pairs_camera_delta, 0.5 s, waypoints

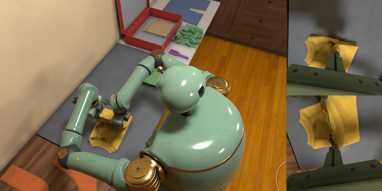R -118 143 1128, -9 55 83, 32 -77 55, 3. L -245 107 1157, 1 58 82, 33 -77 54, 3. Base. Camera 1862, 1 -63 -78

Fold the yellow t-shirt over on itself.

R: position x=+1 y=-1 z=+1 rotation rx=-0.1 ry=+0.0 rz=+0.0 grip=-1 | L: position x=+1 y=-1 z=+1 grip=-1 | base forward=-3 left=+9 turn_left=+0.0
